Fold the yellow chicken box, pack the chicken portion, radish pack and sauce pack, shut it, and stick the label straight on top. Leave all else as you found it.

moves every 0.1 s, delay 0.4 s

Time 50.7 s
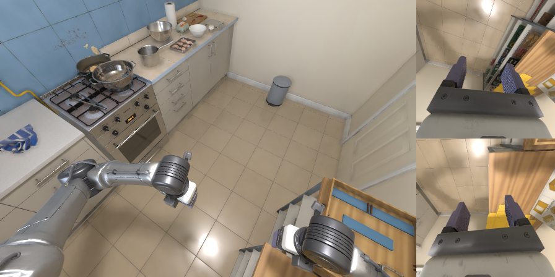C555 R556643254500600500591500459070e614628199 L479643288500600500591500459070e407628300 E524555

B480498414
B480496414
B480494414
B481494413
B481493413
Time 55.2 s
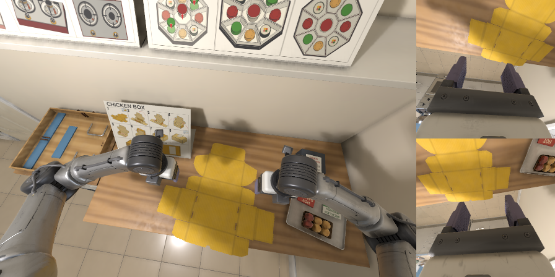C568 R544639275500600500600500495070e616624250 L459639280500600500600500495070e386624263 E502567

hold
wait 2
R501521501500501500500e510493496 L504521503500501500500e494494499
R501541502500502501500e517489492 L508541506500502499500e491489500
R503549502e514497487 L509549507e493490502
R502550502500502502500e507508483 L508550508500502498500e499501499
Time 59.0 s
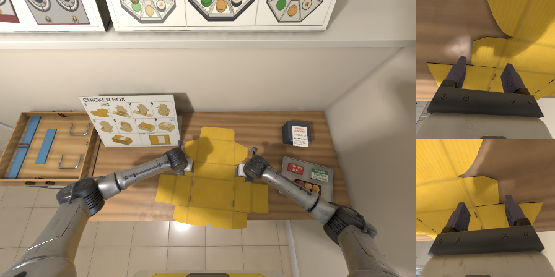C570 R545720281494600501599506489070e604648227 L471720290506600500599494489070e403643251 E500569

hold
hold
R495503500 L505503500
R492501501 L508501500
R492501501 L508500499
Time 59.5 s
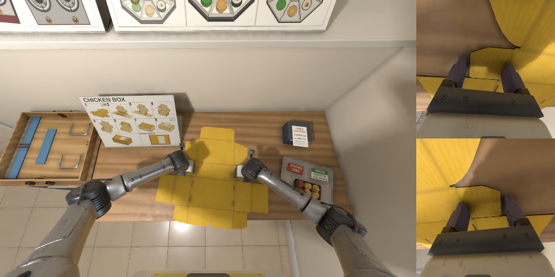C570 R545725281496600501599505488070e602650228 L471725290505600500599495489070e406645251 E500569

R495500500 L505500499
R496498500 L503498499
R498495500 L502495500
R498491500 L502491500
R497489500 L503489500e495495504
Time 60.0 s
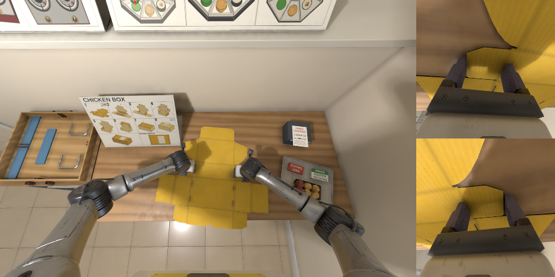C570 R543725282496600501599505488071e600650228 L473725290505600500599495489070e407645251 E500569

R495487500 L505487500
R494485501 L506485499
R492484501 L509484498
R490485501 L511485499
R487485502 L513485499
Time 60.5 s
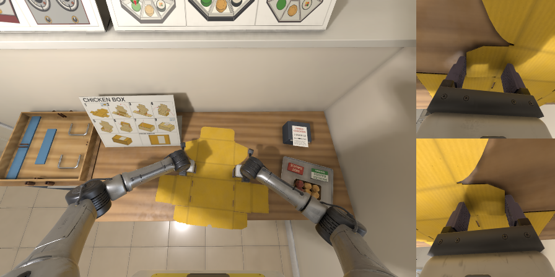C570 R543721282495600501599505489071e602649228 L473721290506600500599494489071e405644252 E500569

R485486502 L515486498
R484488502 L516489498
R486491501501500502460 L514491498500501498460
R503493500501500505460 L497493500500501495460
R522495498501500508460 L478495502499500492460
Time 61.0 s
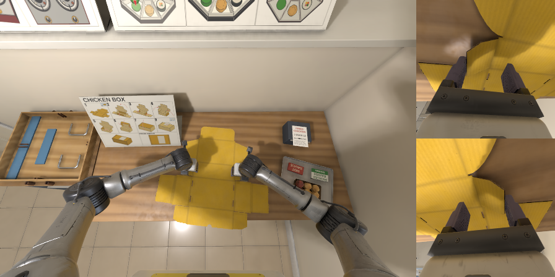C570 R538713282495600500599505488071e601649230 L478712289505600500599495489071e406643254 E500569

R532496496501500510500 L467496503499500491500
R532498496501500510500 L468498503499500490460
R528503497501500511460 L473503503499500488460
R523508498501499514460 L477509502498500486460
R521511498501500515460 L479511501498500486460
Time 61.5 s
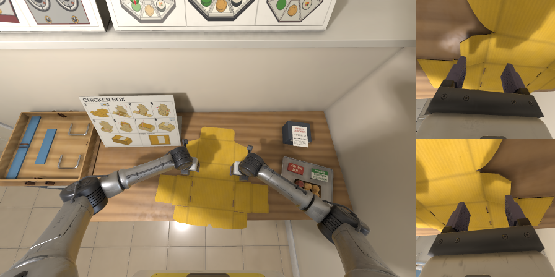C570 R541709282487599502598513488068e608646226 L475709290513599499598487489064e398640251 E500569

R520510498502500514464 L480510502499500486500e484493491
R512506499501500508500 L487506502500500491500
R505502500
L500500501
R500500500500500500500
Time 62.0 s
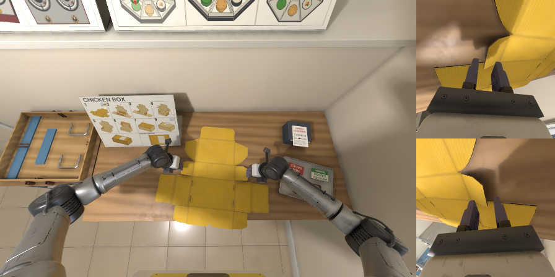C570 R555712280464593504593536489023e620639218 L461712291536593496593464489019e386636244 E500569

R499502499 L501502499
R498511500500500501500e497502502 L502510499500500499500
R497519500500500502500 L503519499500500498500
R496521501501500503500 L505522499499500498500
R494520501 L507520499499500498500
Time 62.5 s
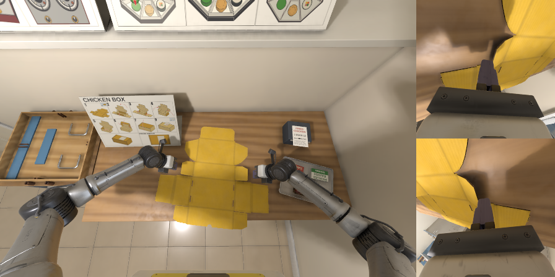C570 R557713280460591505591541490000e620639217 L459713291541591496590459489000e385636244 E500569

R489514501500500501500 L512514499
R484505502 L516506499
R486496502 L514496499
R491489501 L509489499
R489483501500500499500 L511483499501500501500
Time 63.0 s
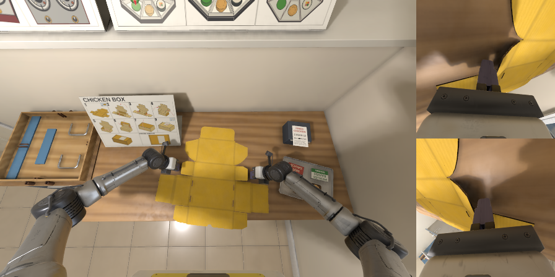C570 R555723280456590505589544490000e615643218 L462723291544590495589456490000e392641244 E500569

R483481502500500498500 L516480499501500502500
R478484503500500497500 L522483498500500503500
R475489503500500496500 L525489498500500504500
R474495502500500497500 L526495497500500503500
R475499502499500498500 L525499497500500502500
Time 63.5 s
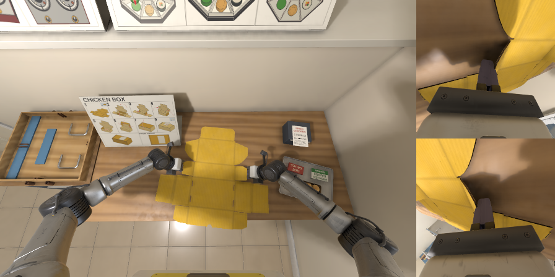C570 R548718281457590505590543490000e613644220 L469718290543590496590457489000e393641245 E500569

R477504502499500498500 L523504497500500502500
R479508502500500498500 L521508498500500502500
R483511502500500498500 L518511498
R486513501 L514512498500500501500
R490513501500500499500 L510512499500500502500
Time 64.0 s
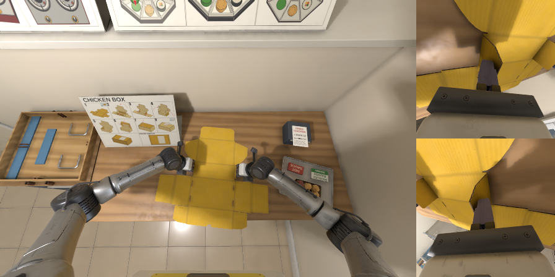C570 R533715283463593504592538489000e605649224 L483715289538593496592462489000e401644248 E500569

R493511500 L507512499
R496509500500500499500 L504510500
R497508500 L502508500
L501504500
R500498499500500499540 L500498499501500501540
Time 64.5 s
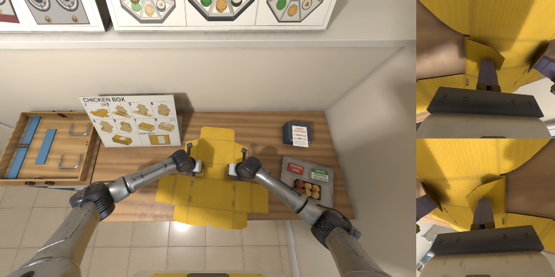C570 R527721284465594504593535489000e597652226 L490721288535594496593465489000e410647249 E500569

R504480498500500497540 L496480499501500503540e489492505
R507461495499500494540 L492461496500500506540
R507454489499500490540 L491454491501500510540
R505458480499500487540 L491458481501500513540
R507472467499500489540e513495494 L486472469501500511540
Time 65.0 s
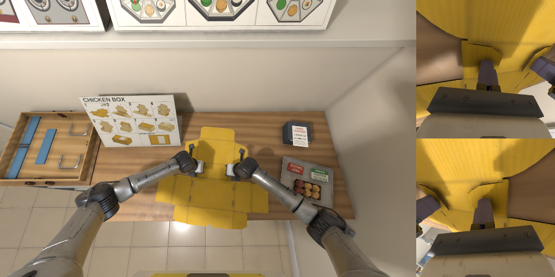C570 R526719283468595504594533489000e597652226 L490719287533594497594467489000e409647250 E500569

R512486459499500493540 L480486462501500508540
R516496453498500495534 L475496456500500506540
R517500450499500495500 L474499455500500505537
R517501450499500495500 L473501455500500505500e475495477
R516503451499500495500 L474503455500500504500e477495477
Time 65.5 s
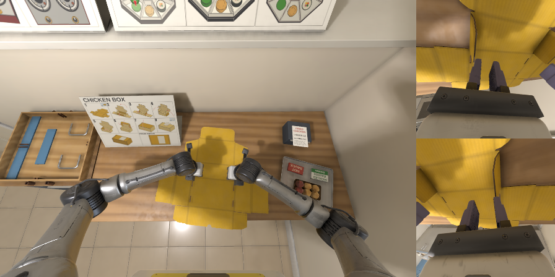C570 R531701270485599503598516489046e605649223 L483701275516599499598484488033e400643248 E500569

R512510454 L478510457500500503500e481498475
R507519456500500498500 L484519458500500502500e488502474
R504527458 L489527460
R501529463 L492530464
R499519478 L496520478
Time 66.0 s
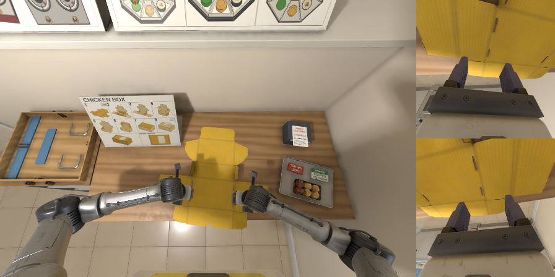C570 R538702246492600501599508488071e614645206 L470702254508600500599492488070e387641235 E500569

R499507493 L499507493
hold
hold
R499515499 L500515499
R499529500 L499529501
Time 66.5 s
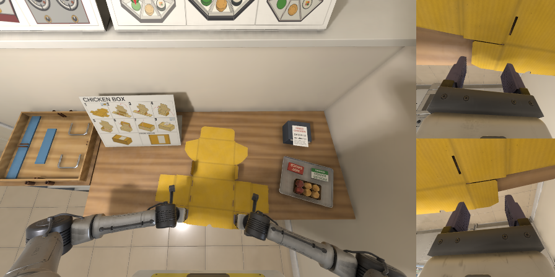C570 R539714229494600501599506488071e614645197 L465714237507600500599493488070e385643226 E500569

R498528500 L500528500
R497519500e493505503 L502520500
R495510500 L505510500
R494503501 L506503500
R494502501 L507502500500500499500
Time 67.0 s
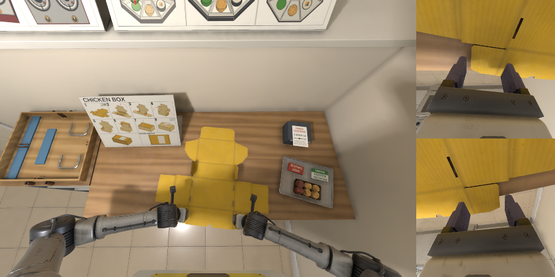C570 R539722229494600501599506489071e611647196 L465722237507600500599493488070e387645224 E500569

R494500501 L507501500
R496498501 L505499500
R498496501 L503496500
R499492500 L503492500e497496504
R497489500 L503489500
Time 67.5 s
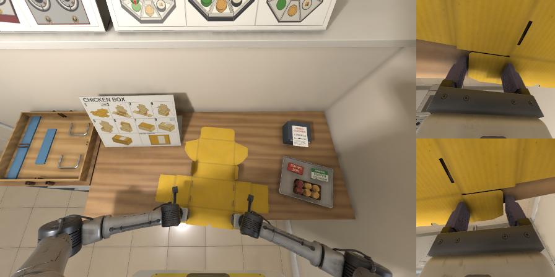C570 R538725229496600501599505488071e609649197 L466725237504600499599495489071e390647225 E500569

R495486501 L504487500
R494485501 L507485499
R492484501 L509484499
R490485501 L511484499
R487486501 L513485498
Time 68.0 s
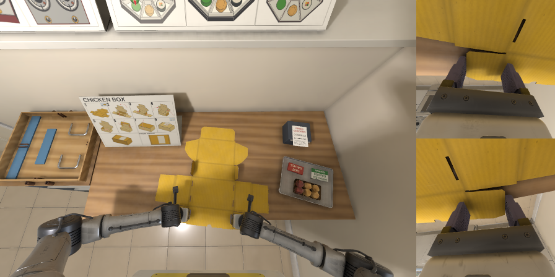C570 R537721229494600501599506489071e610648197 L467722237506600500599494489071e389646226 E500569

R485486501 L515486498
R484488502 L517488498
R486491501500500502460 L514491498500500498460
R503493500500500505460 L497493500500500495460
R522495498501500508460 L478495502499500492460
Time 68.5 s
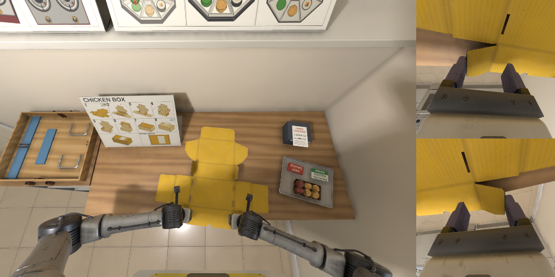C570 R533714229495600501599505488072e608649197 L471714237505600500599495488071e391647227 E500569

R532496496501500509460e541470496 L468496503499500490500
R532498496501500510460e540467498 L468498503499500490460
R527503498501500512460 L473504503499501489460
R523508498501500514460 L477508502498501486460
R522511497501500515500 L479511502498500485464
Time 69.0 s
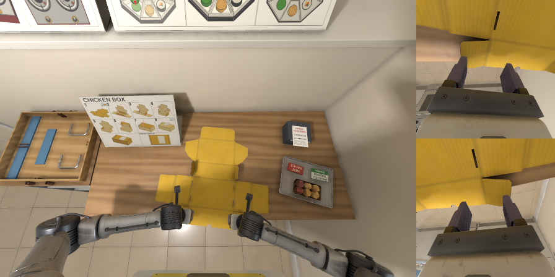C570 R535709229488599502599512489055e616643196 L468709237513599499598487489058e382641225 E500569

R520510498502500514500 L480510503499500486500e482479500
R513506499502500509500 L488506502499500491500
L495502501
hold
hold
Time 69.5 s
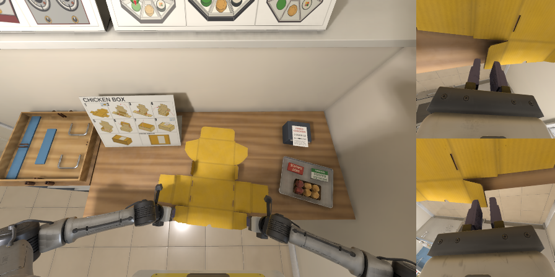C570 R550713227462592504592538489005e631628196 L454713238538592496592461488009e369628223 E500569

R498510500500500501500 L502510500
R497520500500500502500 L504519500500500499500
R496523500500501502500 L506522499500499498500
R493520501500500502500 L507519499500499498500
R488513501 L512513498
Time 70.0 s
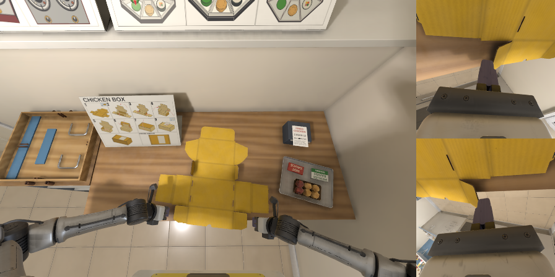C570 R551714227459591505591541490000e631628196 L453714239541591495590459489000e368628223 E500569

R484505502 L516505498
R487496501 L513497499
R491489501 L509489499
R488483501 L511483499500500501500
R483481502500500498500 L517480498500500502500
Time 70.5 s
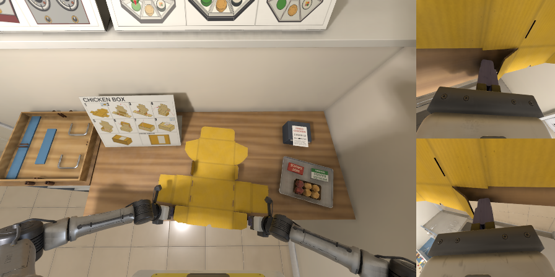C570 R546723228456590505589544490000e626635196 L459723238543590495589457490000e374634223 E500569

R478484502500500497500 L523484498501500503500
R474489503500500496500 L526490498501500503500
R474495503500500497500 L526495497500500503500e518515505
R475499503499500498500 L524499497500500503500
R478504503499500498500 L523504498
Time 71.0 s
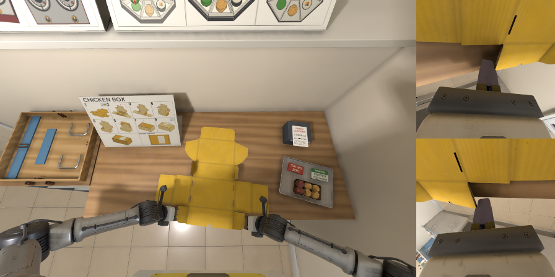C570 R538715228459591505590542490000e623637195 L466715237541591496591459489000e376637222 E500569

R480508502500500498500e480515504 L521508497500500501500
R482511501500500498500e482513504 L517511498500500502500
R486513502 L514512499500500502500
R490512501500500499500 L510512499
R493511500500500499500 L507511499500500501500
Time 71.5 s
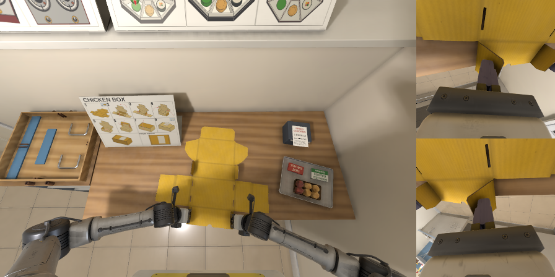C570 R526715230463593504592537489000e612646195 L478715236537593496592463489000e387645223 E500569

R495510500500500499500 L504510499
R497508500 L503508500
hold
R500498500500500499540 L500498500500500501540
R504481501500500497540 L496481502501500503540
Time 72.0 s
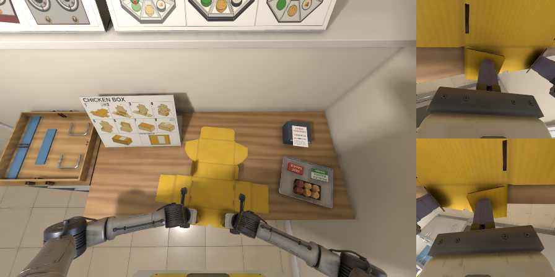C570 R520722231465594504593535489000e605651196 L484721235534594496593466489000e393650223 E500569

R508462503499500495540 L493462504501500505540
R509456509499500491540 L493455511501500509540e495493515
R510459515499500488540 L494459517501500513540e503496522
R520471519499501489540 L484471522501500511540
R533484519499500492540 L473483524501500508540
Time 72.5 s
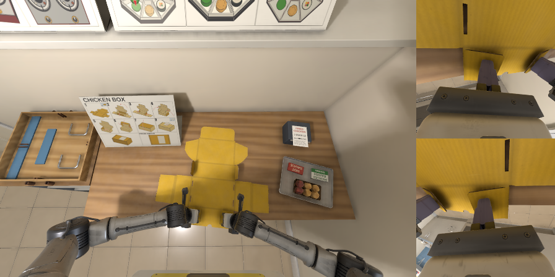C570 R521715231470595504595531489010e607650196 L483715236530595497595470489000e392648224 E500569

R542493518499500494534 L463493525500500506540
R547498518499500494500e531476511 L458498528500500505535
R548500517499500495500e531474510 L456500527500500505500
R547502517500500496500e529474507 L457502527501500505500
R544509516500500496500 L460509525501500504500
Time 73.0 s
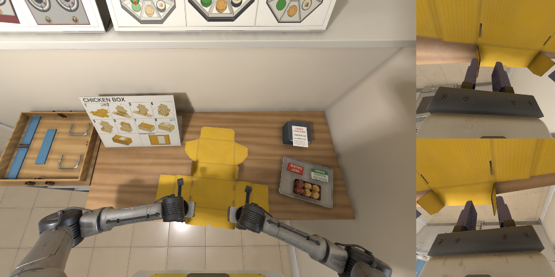C570 R532701239485599502598515489050e614645203 L474701246514599499598486489039e386642232 E500569

R540517515 L464516523
R535526514500500499500 L468526521500500501500
R530531512 L473531518
R518521507 L484522510
R506507502
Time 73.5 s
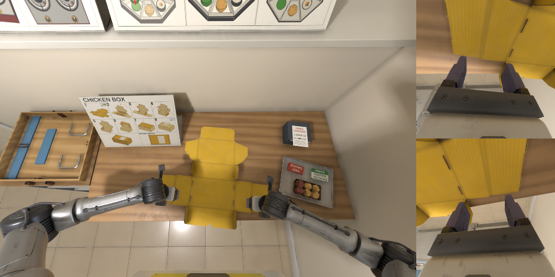C570 R557704248493600501599507488071e628633206 L452703260507600500599493489070e375631234 E500569

hold
R500500500
R499503500 L500502500
R499515501 L500515499e506504502
R499527501 L501528498e511510502
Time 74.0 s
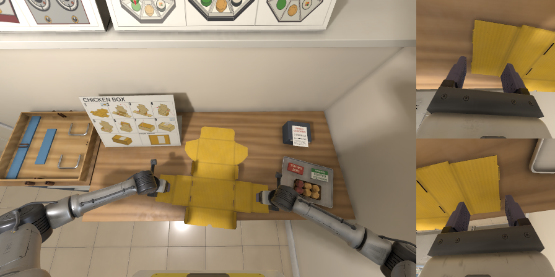C570 R568714252493600501599507488071e629631206 L443713266506600500599494488070e375631234 E500569

R499527501 L502528499
R498520500500499500500 L503520499
R495510501 L505509500
R493503501 L507502499
R493502501
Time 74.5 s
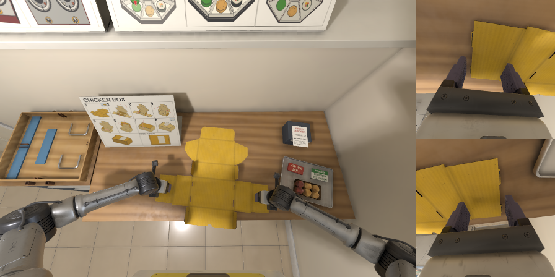C570 R567723252493600501599507488071e625636206 L443723266506600500599494489070e378634234 E500569

R493501501 L503499500
R494498501 L501497500
R494495500 L501494500
R495490500 L502490500
R496487500500500501500 L505486499
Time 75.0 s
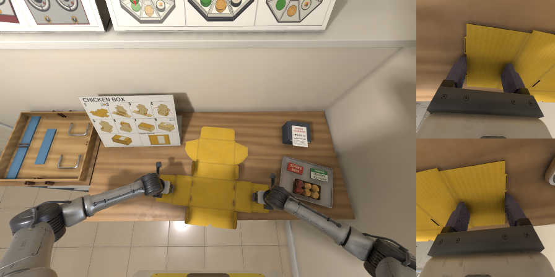C570 R566725252495600501599505489072e623638207 L445725266505600500599495488070e380636234 E500569

R494484500 L507484499
R492482500 L509482499500500499500
R489481501 L511481499
R487481501 L513481499
R484482501 L516482499
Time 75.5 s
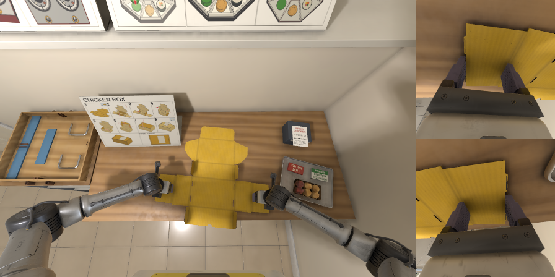C570 R566721252495600501599505489072e624636207 L445720266505600500599495489071e378634234 E500569

R482484501 L518484498
R480486501 L520486498
R483489501500500503487 L516489498500500498488
R503493499501500507500 L496492500500500494500
R526498497501500510500e528470493 L474497502499500489500e472476490
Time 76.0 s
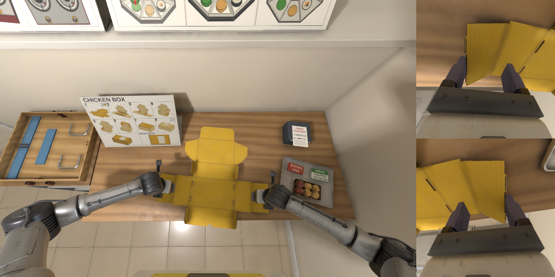C570 R560710253495600501599505489072e624636208 L451710265504600500599496489071e379634236 E500569

R535506495501500514500 L464506503498500485500e468470487
R532511497501500516500 L467512504498500484500
R520508498501500511500 L480509502499500490500
R508503500
L499500501
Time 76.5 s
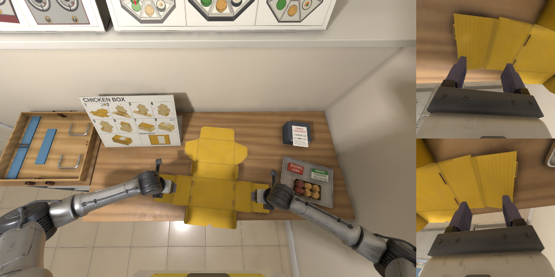C570 R565708252482598502598518489059e632628206 L445707266518598498598481489059e371627233 E500569

hold
hold
hold
R499511500501500501500 L501511500500500499500
R498523501501500502500 L502523501500500498500
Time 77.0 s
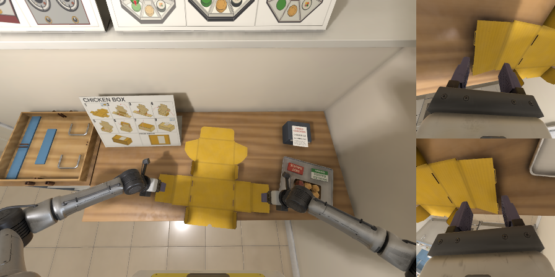C570 R570710252472596503595528489059e635623205 L440710266527596497596473489059e368624231 E500569

R496527500500500502500 L503527500500500497500
R495524502500500502500 L504524500
R492516502 L508516499
R489506501 L512506499
R490496501500500499500 L510496499
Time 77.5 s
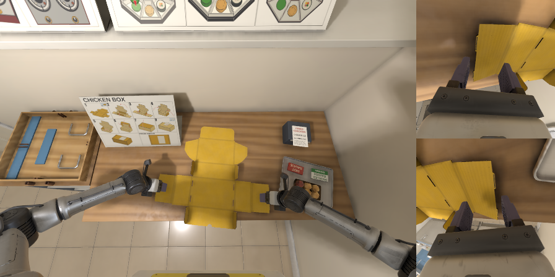C570 R570718252470595503595530490059e632627205 L441717267530595497595470489059e371627231 E500569

R491489501500500498500 L508488499500500502500
R491485501500500495500 L509485499501500505500
R489485500499500492500 L512485499501500508500
R486487501499500489500 L515487499501500511500
R484489502499500487500 L517490499501500513500
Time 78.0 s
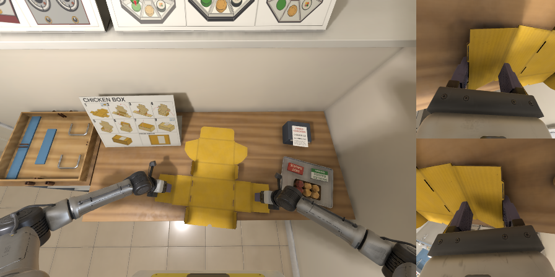C570 R564719253472596503595529490059e629631205 L446718266528596497595472489059e373631231 E500569

R482492502498500486500 L518493498501500514500
R484494501498500485500 L518495498501500514500
R489497501499500490500 L512497499501500509500
hold
hold
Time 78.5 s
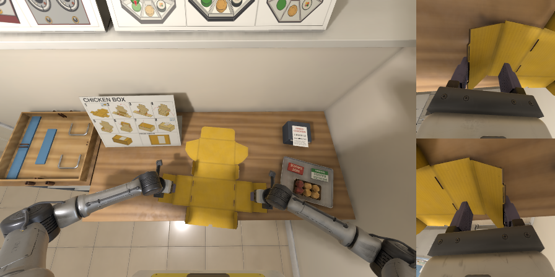C570 R557713254494600501599506489059e623637208 L453713265505600500599495489059e380635235 E500569

R500500499500500500460 L501501500500500500460
R500500499500500500460 L501501500500500500460
R500500500500500500460 L501501500500500500460
R500500500500500500460 L501500499
R500500500500500500460
R500501500500500500461 L501501500500500499460
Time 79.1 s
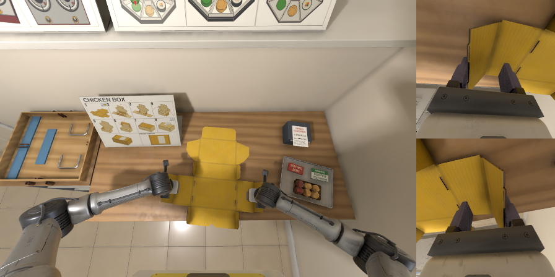C570 R555712254500600500599500489057e619641209 L455712265499600500599501489059e384638237 E500569

L501501500500500499460
L500500500500500500467
hold
hold
hold
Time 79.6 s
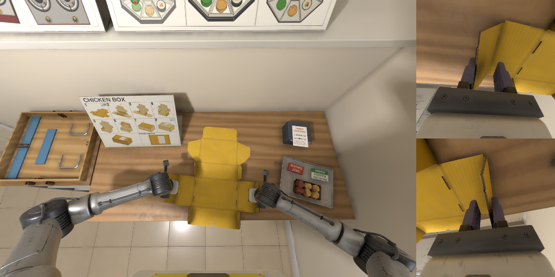C570 R555712254500600500599500489017e619641209 L455712265500600500599500489028e384638237 E500569

hold
hold
hold
R510498505500498500500 L510499498500498500500
R521497510500497500500 L520498497500496500500e513508505
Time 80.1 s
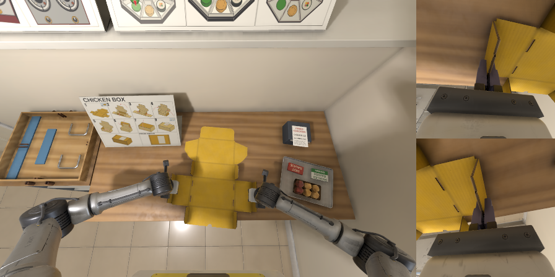C570 R555712254500600500599500489002e619641209 L455712265500600500599500489002e384638237 E500569

R528498514500496500500 L526498498500496500500
R526500515500496500500 L525499500500496501500
R524501516500496499500 L523502500500495501500
R522501515500496499500 L522502501500496500500
R514496511 L515497502
R503490504 L507489501500499500500
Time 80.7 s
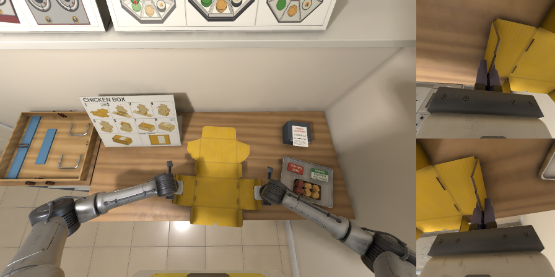C570 R565712259499600500600501495002e624636211 L465711264500600500600500495002e390642238 E500569

R494481500 L505480500
R489475499 L509474500
R484472500e502497507 L517472500
R479473500 L522473499
R474476500 L526477500e519504513
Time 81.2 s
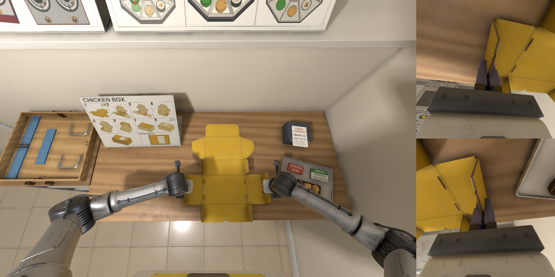C570 R571709263500600500600500499002e628632213 L471709264500600500600500499002e396645240 E500569

R470481500 L529481500e523505514
R469486500 L530486500
R472491500 L528492500
R479496500 L520496500
R488499500500500501540 L512498500500500499540
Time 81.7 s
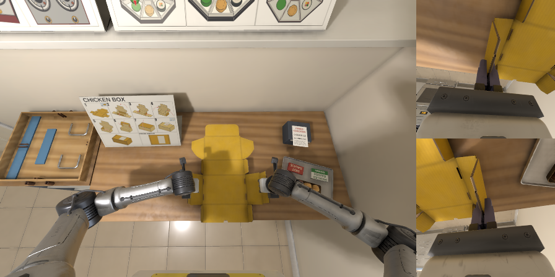C570 R559694263501600500600499499002e625634218 L483694264499600500600501499002e404647246 E500569

R494500500500500501540 L506500500500500499540
R498500500500500501540 L502500500500500499540
R499500500500500501540 L500500500500500499540
R500500500500500501531 L500500500500500500537
hold
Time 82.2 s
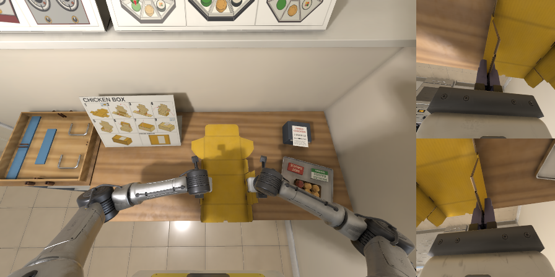C570 R550692264500600500600500499003e619639221 L492692264499600500600501499002e412649248 E500569

hold
hold
hold
hold
hold
